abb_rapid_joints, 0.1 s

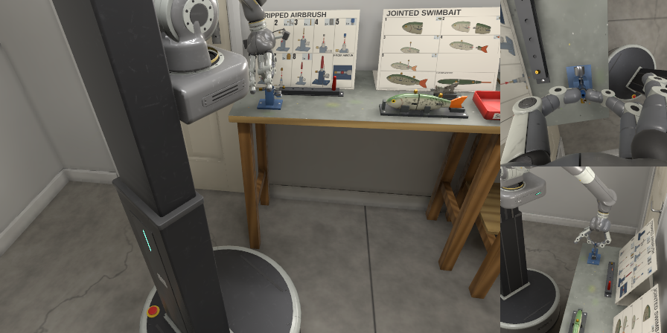R joints 3 57 43 107 -83 64 -146, 511 208 929, 3 -23 -97, -88 -46 8, 6, tips 0 -16 158, 30 107 170, 0 13 160, -30 107 170. Torso joints 907. Base. Camera -343 -645 1471, 51 60 -62, 73 -68 -7
MoveAbsJ [2.5,57.4,43.0,106.7,-82.8,64.1,-145.6], vmax, fine, tool0;
g_MoveTo 5.9;
Set_thumb [0.0,-16.4,157.6];
Set_index [30.3,107.3,169.6];
Set_middle [0.0,12.8,160.4];
Set_ring [-30.3,106.6,169.9];
Set_torso [907.2];
Set_base [0.0,0.0,0.0];

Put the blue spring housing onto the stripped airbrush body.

MoveAbsJ [2.3,57.7,42.8,106.6,-83.0,63.8,-145.3], vmax, fine, tool0;
g_MoveTo 0.0;
Set_thumb [0.0,-14.2,157.2];
Set_index [30.3,107.5,169.5];
Set_middle [0.0,9.4,158.8];
Set_ring [-30.3,106.1,170.6];
Set_base [0.2,0.0,0.0];
